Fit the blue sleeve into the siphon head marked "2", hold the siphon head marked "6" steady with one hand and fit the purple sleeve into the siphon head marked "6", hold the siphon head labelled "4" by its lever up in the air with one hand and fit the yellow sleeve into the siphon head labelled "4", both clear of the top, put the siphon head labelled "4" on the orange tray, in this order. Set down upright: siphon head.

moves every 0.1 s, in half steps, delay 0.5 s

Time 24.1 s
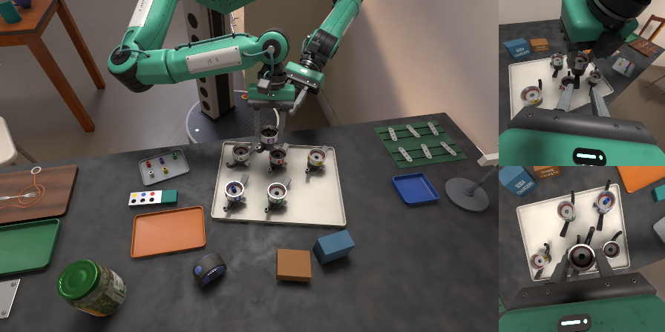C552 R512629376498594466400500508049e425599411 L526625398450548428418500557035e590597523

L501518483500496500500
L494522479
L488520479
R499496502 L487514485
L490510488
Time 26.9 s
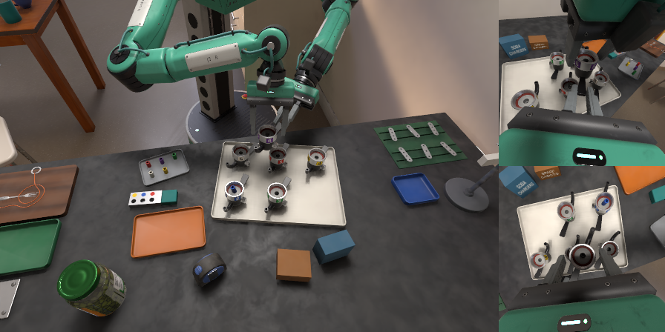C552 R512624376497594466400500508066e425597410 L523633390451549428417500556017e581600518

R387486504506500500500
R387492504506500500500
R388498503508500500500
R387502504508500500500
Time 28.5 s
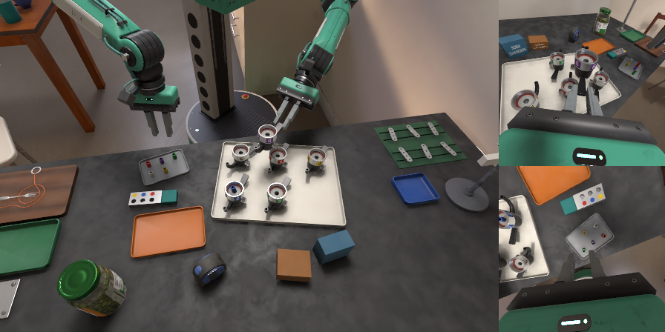C552 R438637378499599484400500508028e373540438 L523633390451549428417500556017e581600518

R499514504
hold
hold
hold
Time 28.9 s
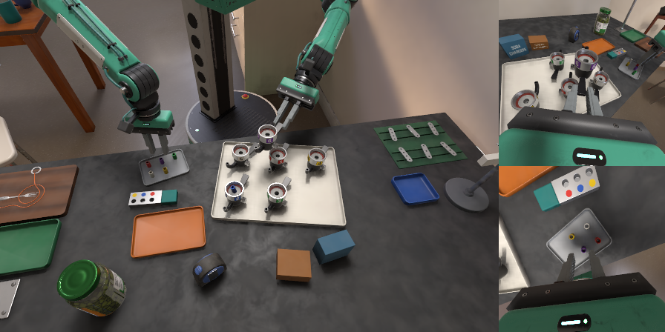C552 R434652378499599486400500508028e375544434 L523633390451549428417500556017e581600518

hold
hold
R498502499
R495506497
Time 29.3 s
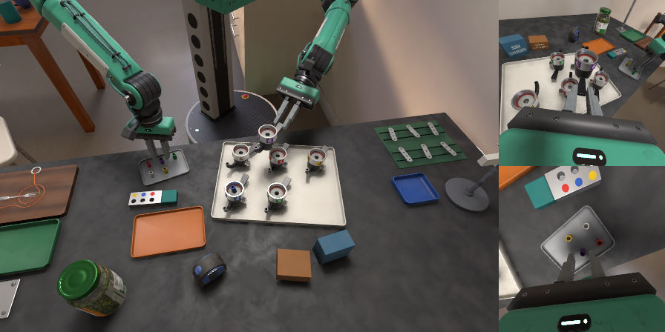C552 R434654379499599486400500508028e375545434 L524633390451549428417500556017e581600518

R496508499
R498508501
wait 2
R501498504500500500472
hold
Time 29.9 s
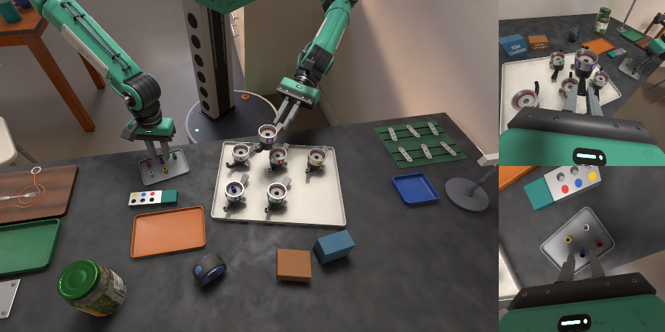C552 R433655378499599486400500508028e376546433 L523633390451549428417500556017e581600518

hold
hold
hold
hold
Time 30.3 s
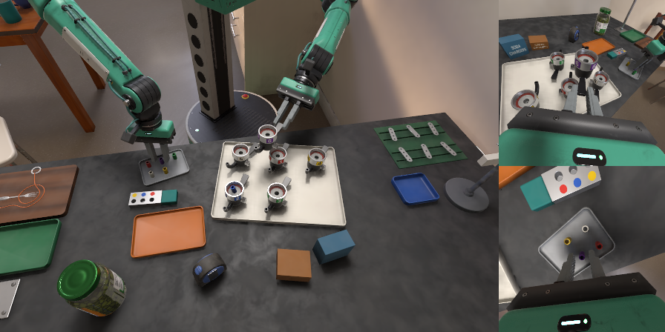C552 R433656378499599486400500508028e376547433 L523633390451549428417500556017e581600518

R505474503
R517452501
R544442502
R571446502
R590448501
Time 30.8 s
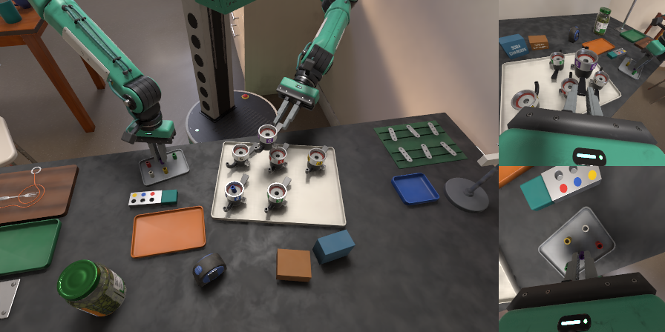C552 R433656378499599486400500508011e376547433 L523633390451549428417500556017e581600518

R594450500
R594450502
R592450502 L499496504
R592448502
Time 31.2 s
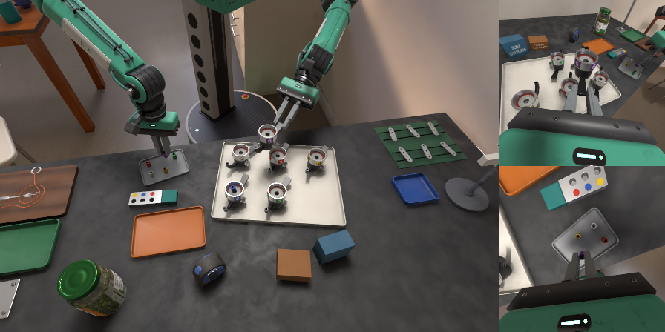C552 R445645378499599486400500508011e376548432 L524633390451549428417500556017e581600518

R594448502
R594450502
R594452502e583566457
R594450502498500499500e590554459
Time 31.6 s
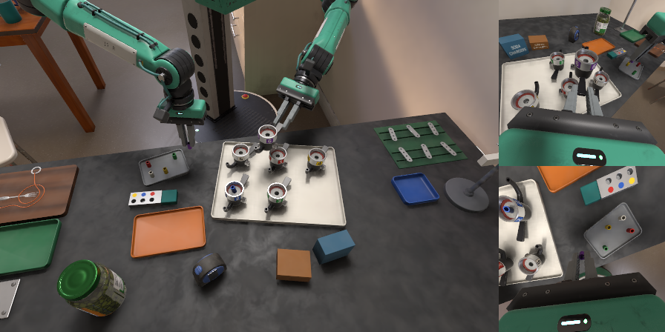C552 R465634377499599486400500508011e382562425 L523633390451549428417500556017e581600518

R594446502e600552463
R590450503e603542468
R588452504
R578464502
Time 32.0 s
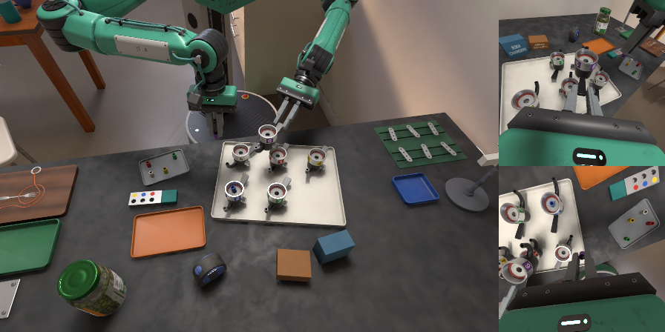C552 R482626377499599487400500509011e396578416 L524633390451549428417500556017e581600518

R563478503e563492482
R538502503
R518522503
R505530503
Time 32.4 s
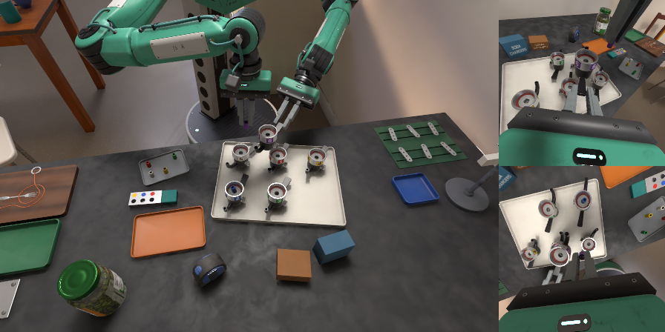C552 R504614377499599486400501508011e417586409 L524633390451549428417500556017e581600518

R501520502
R499508502
hold
hold
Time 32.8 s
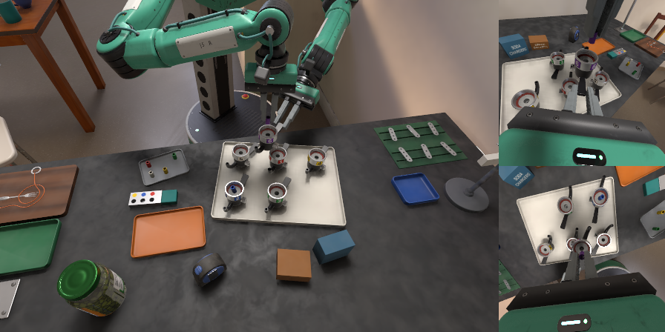C552 R512616376499599486400500508011e426586407 L524633390451549428417500556017e581600518

hold
hold
R499508502
R499516502502500499500
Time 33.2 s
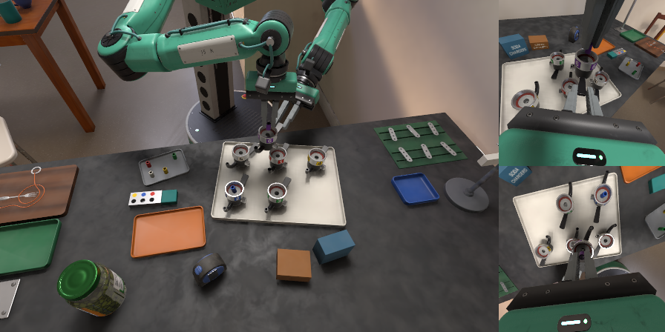C552 R512619376499599486400501508011e425587407 L524633390451549428417500556017e581600518

R499518502
R499514502
R499510502
R499504504
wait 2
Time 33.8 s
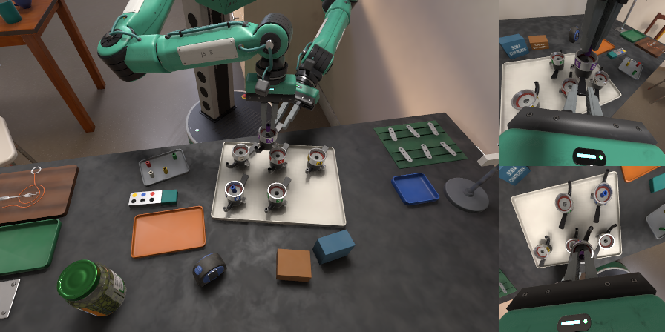C552 R511621376500599487400501508011e425588407 L524633390451549428417500556017e581600518

hold
hold
hold
hold
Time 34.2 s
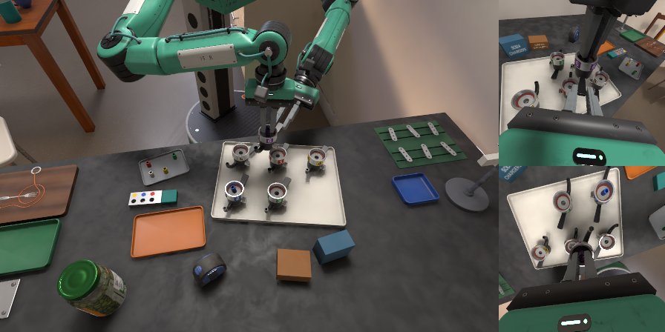C552 R511624376500599487400501508011e424588407 L523633390451549428417500556017e581600518

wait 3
R501498502
hold
R501498502502500499500
R501498502
R501500502
R499502502
R499504502502500499500
R499504502
R499506502503500497500
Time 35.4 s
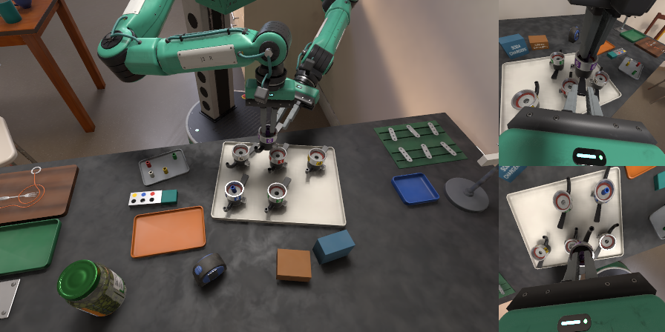C552 R512624376500599488400501508011e425589407 L524633390451549428417500556017e581600518

R499506502
R499502502502500499500
hold
hold
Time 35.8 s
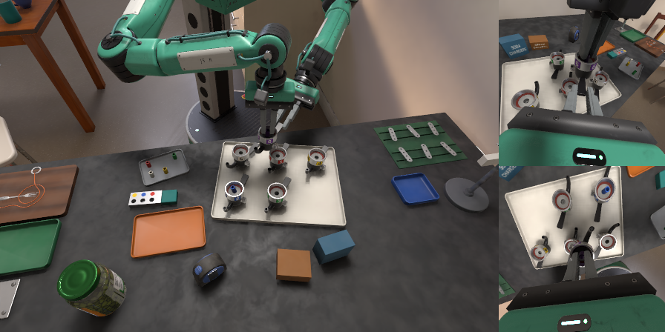C552 R511625376500599489400501508011e424589408 L524633390451549428417500556017e581600518

hold
hold
R501500502502500499500
R501502502
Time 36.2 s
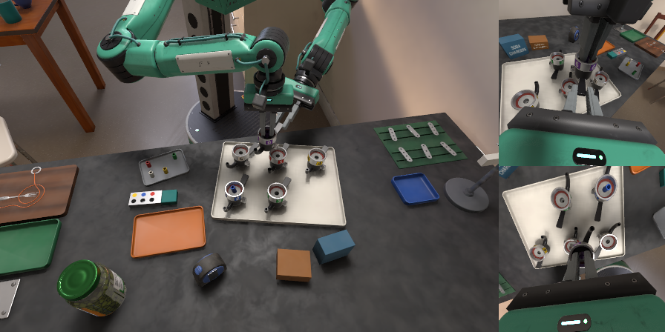C552 R511626376501600491400502508011e424589408 L523633390451549428417500556017e581600518

R501506504501500498500
R499508504
hold
R499500502500500500510
hold
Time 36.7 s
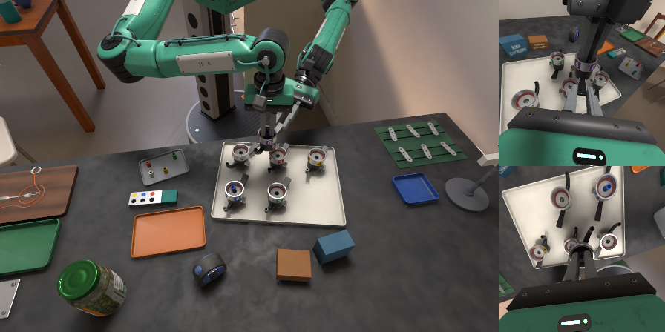C552 R511627376501600492400502508011e424590408 L524633390451549428417500556017e581600518

R501498502500500500494
hold
hold
hold
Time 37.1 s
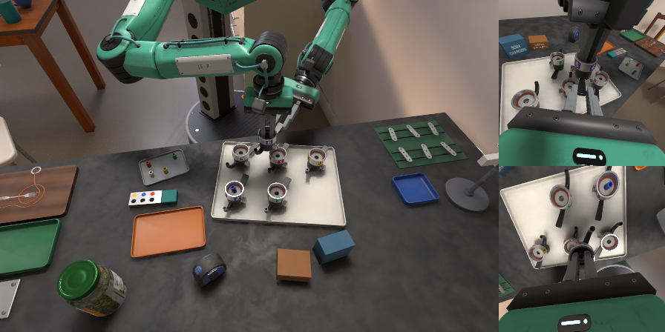C552 R511628376503600492400503508018e423590408 L524633390451549428417500556017e581600518

hold
R499484502
R499474502498500501500
R499478502492500500500
R500488500485500500500
R500492500482500501500
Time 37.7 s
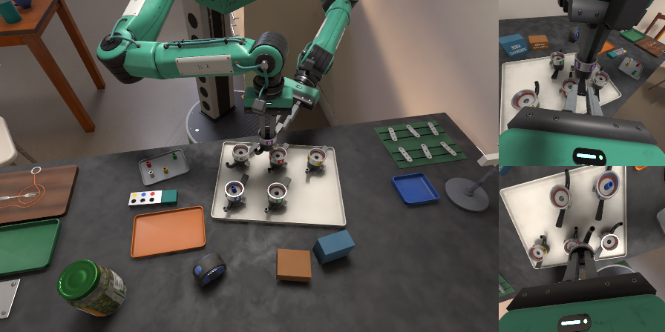C552 R511628376502600492400503508012e423590408 L524633390451549428417500556017e581600518

R500494500480500502500
R501494502482500501500
R501494502485500500540
R499496502492500500540
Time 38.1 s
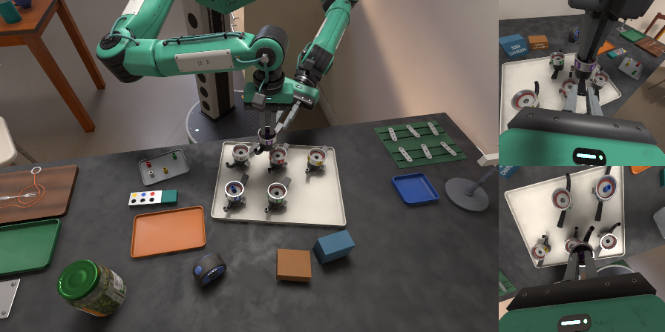C552 R511625376502599489400503508012e423589408 L524633390451549428417500556017e581600518

R499498502496500501540
R499498502500500500500
hold
hold
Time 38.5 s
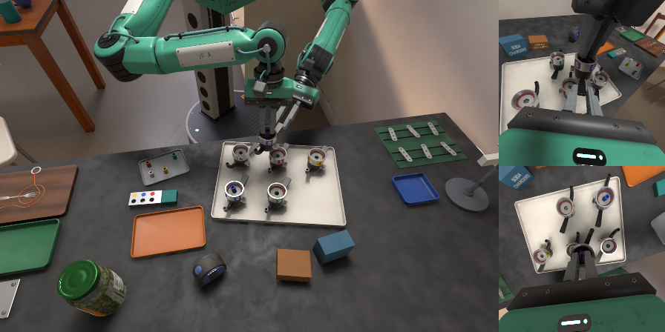C552 R511624375501597475400503508012e422588408 L524633390451549428417500556017e581600518

R501498504
R501510504
R500522506
R500526506
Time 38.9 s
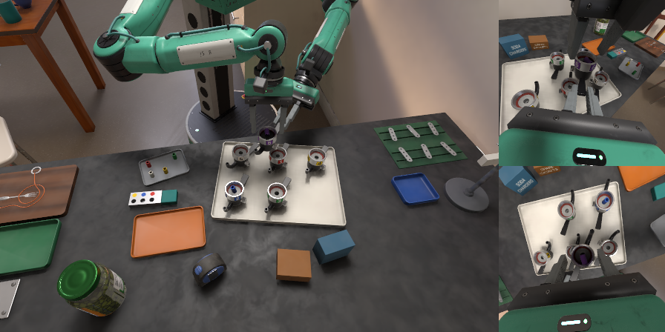C552 R511624375501596473400503508060e422588408 L524633390451549428417500556017e581600518

R501522504
R501512504
hold
hold
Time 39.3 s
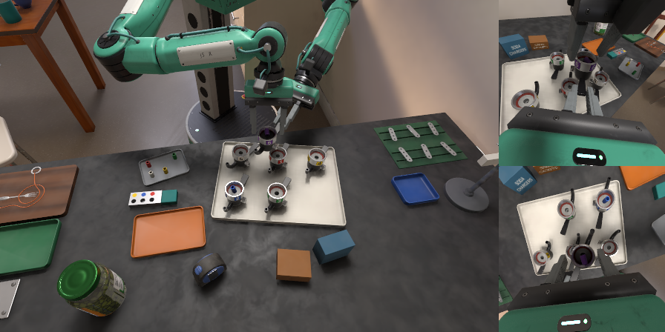C552 R511627376501596473400503508060e422589408 L524633390451549428417500556017e581600518

R499496502500500500460
R499496502500500500460
R501496502500500500460
R501496502500500500490
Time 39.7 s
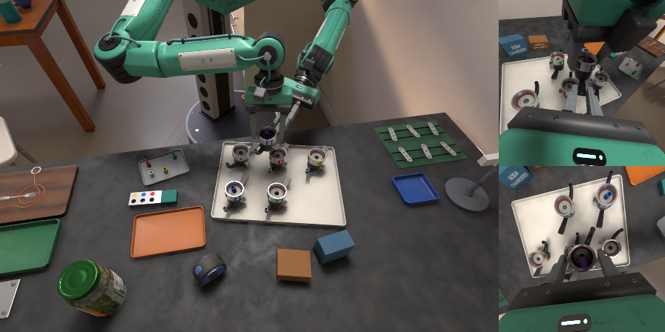C552 R512630376501596473400503508060e421590409 L524633390451549428417500556017e581600518

R501498502500500500490
R499498502500500500490
hold
hold
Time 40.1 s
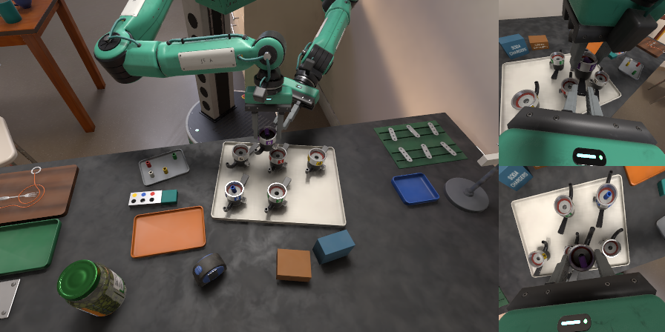C552 R511630376501596473400503508049e421590409 L524633390451549428417500556017e581600518

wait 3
L499496504498500501517
hold
L499498504500500500500
hold
L503492510
L510482520
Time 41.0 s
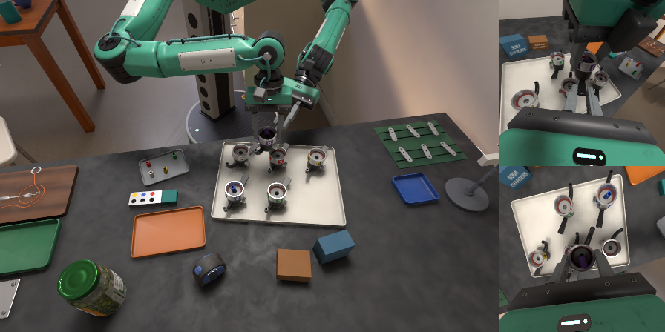C552 R511630376501596474400503508049e421590409 L523633390451548427417500556032e581600518

L519474530
L523468535
R507492496498502501500 L520470534
R520488484 L514478525
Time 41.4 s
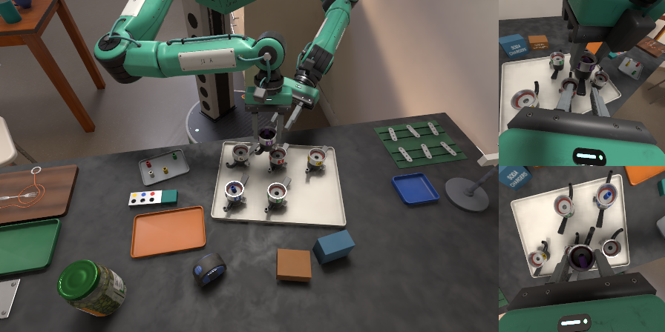C552 R511630376501596474400503508049e421590409 L524632391451548427417500556034e582600518

R538484466498504501500 L506486515
R554482449496508501500 L502492508
R566484439494508502500
R570490434494508502500
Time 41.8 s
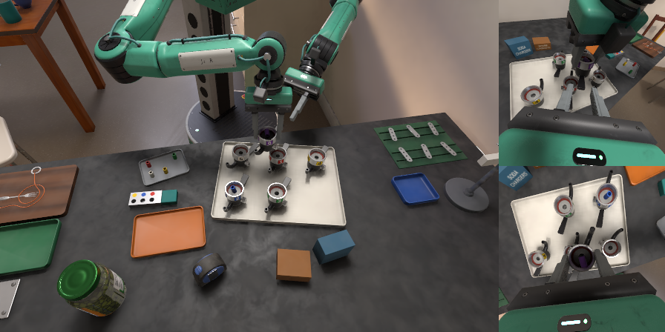C552 R512630375500596473400503508049e422590409 L528627397451548427417500556034e590597523

R572498433494508502500
R570506434494508502500
R567520437492508502500
R561540443492508502500
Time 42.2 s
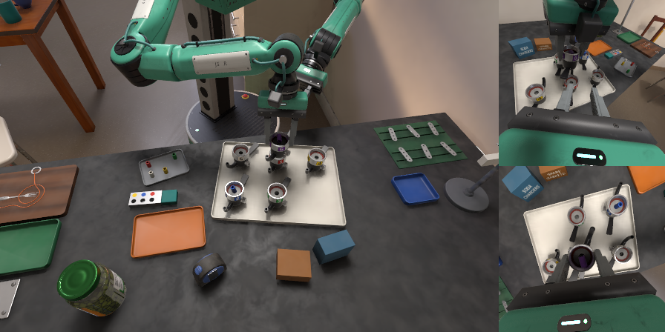C552 R522627365498596472401502513049e436592406 L529625398451549427417500556034e592597524

R548554457494508502500
R531560470494508502500
R515554485
R505542496498502499500
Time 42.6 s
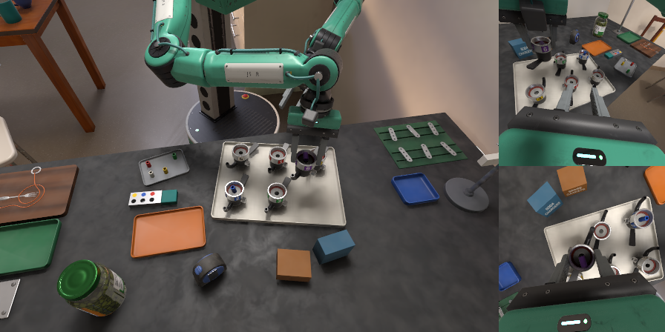C552 R537630350495595470402500519049e457591406 L529625398451548427417500556034e592597524

R501524502
hold
hold
R499496502
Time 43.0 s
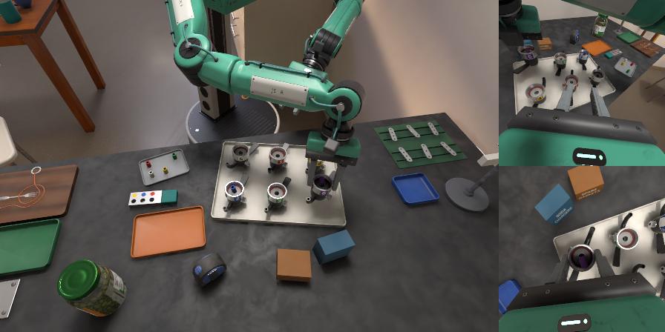C552 R544642342491594467403499524049e470593409 L529625398451548427417500556034e592597524

hold
hold
hold
R499508504
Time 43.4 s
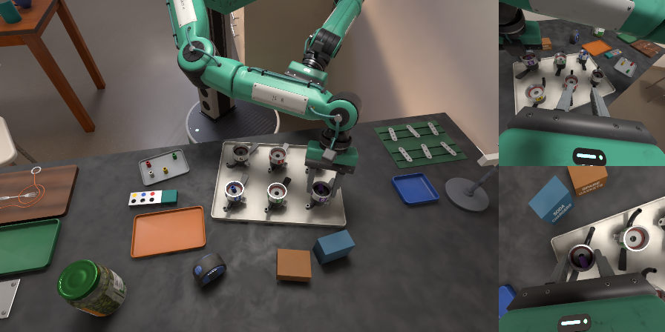C552 R544646342492594467403500524049e470595410 L529625398451548427417500556034e592597524

R499518504
R499520504
R501512502
R501510502
R499508504
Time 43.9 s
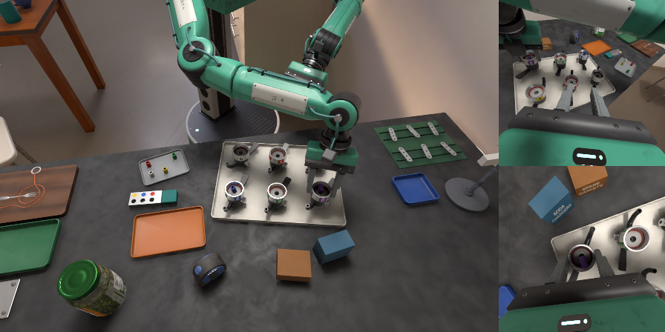C552 R544647342492594467403500524049e470595410 L529625398451548427417500556034e592597524

R499504504
R499502502
hold
hold
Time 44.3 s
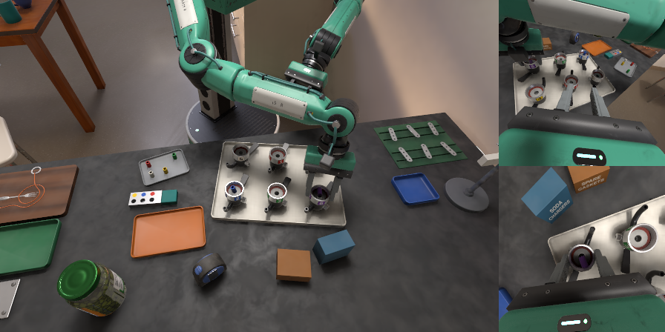C552 R544651342492594467403500524049e470597411 L529625398451548427417500556034e592597524

R499502502500500500517 L506502500
L516506499
L529510498
R499492502 L539512497
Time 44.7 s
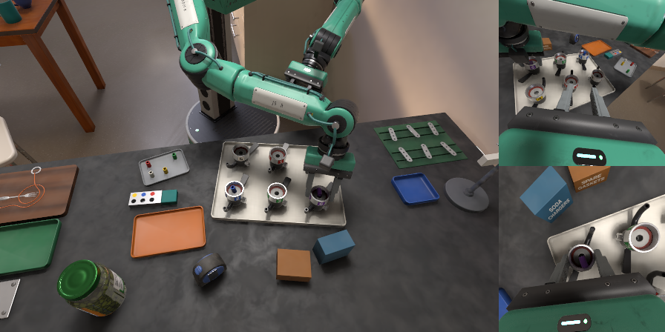C552 R544651342492594467403500524049e471597411 L529625399451548427417500556034e592597524

R499476502 L547516497
R497458503498500501489 L553520495500502500500
R487448506500500500500e488478489 L557522494
R470446511504500499480 L557522494
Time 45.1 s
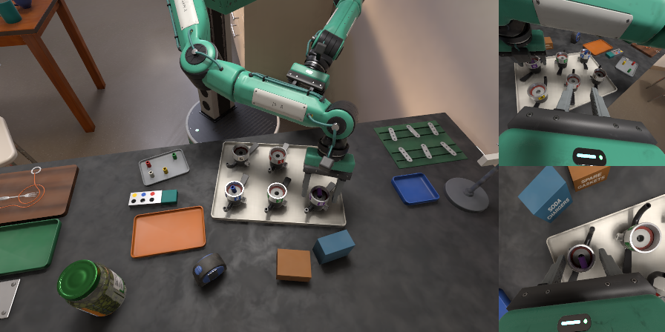C552 R544652342492594467403500524066e471597411 L532627398451549427417500556034e592598525

R436460516 L557522494502500499500
R407478525506500498490 L555520495
R391488527506502500500 L553520495
R389490528506502500500 L548520494499500498500
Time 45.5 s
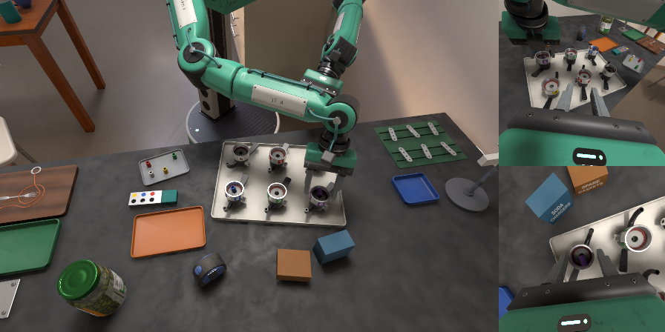C552 R543645342492594467403500524055e468594409 L544632396450549428418500557034e591602526

R391494527508500500500 L538526493
R389496526508500498500 L526530495
R387500528506500498500 L511526495500500500500
R387500528506500500500 L501522496
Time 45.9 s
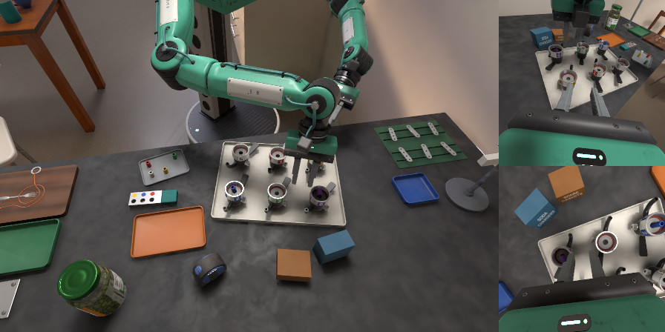C552 R526639347492595470403500524028e448594407 L555637394450549429418499557034e589604526

R389500528508500500500 L497516497
R389498528508500500500 L498512499
R389500528506500498500 L498508501
R389500528506500498500 L498506501
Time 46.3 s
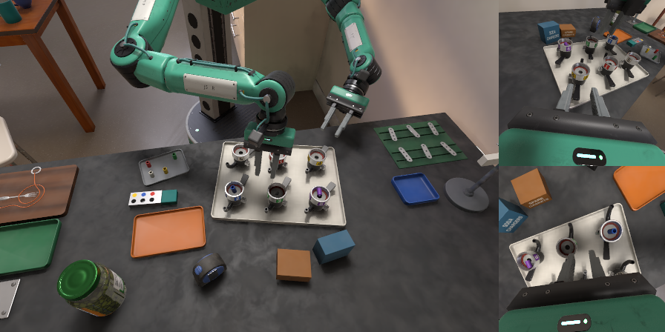C552 R500638353494596474403500524028e424592408 L561643392450550429418500557034e586606524

R389504528508500500500
R391508527508500500500
R391514527508500498500
R396520528506500498500
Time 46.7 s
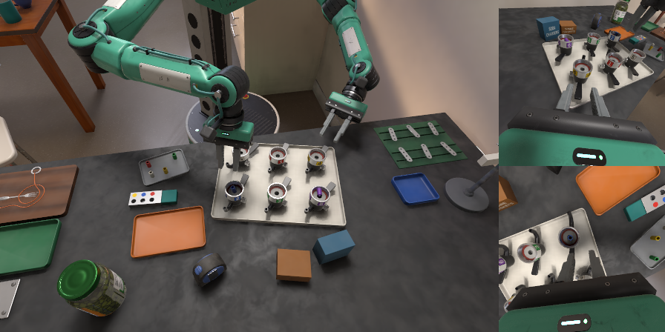C552 R477639359495597478403500524028e401582415 L561647391450550429418500557034e583607523

R401526526506500498500
R415534523506500500500e471450529
R446540514e489486512
R475542507504500499500
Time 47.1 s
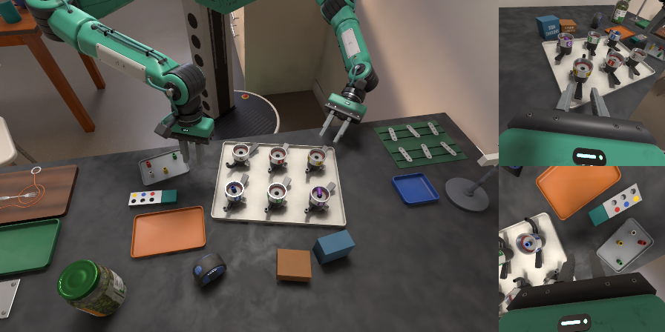C552 R457641364496598482403500524028e384565424 L561647391450550429418500557034e582607522

R493534506
R499520504
R499508502
hold
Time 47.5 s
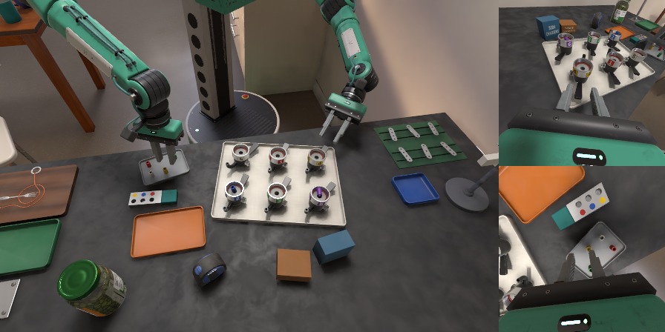C552 R439648368496599485403500524028e377553430 L561647391450550429418500557034e582607522

hold
hold
hold
hold
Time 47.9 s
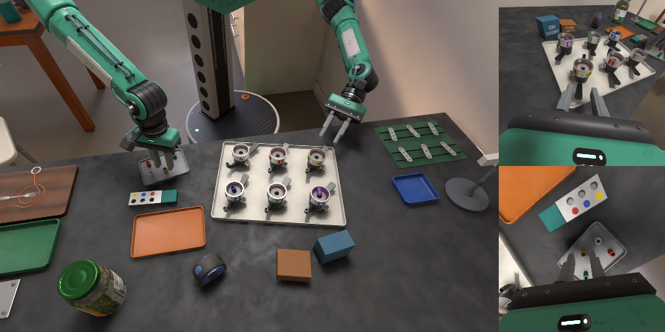C552 R438653369497599487403500524028e378555429 L561647391450550429418500557034e582607522

hold
hold
R502498501
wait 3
R499500502 L500512500
R497504503498500501500 L501526496500502500500
R497508503 L496530495
R497508503 L494526495
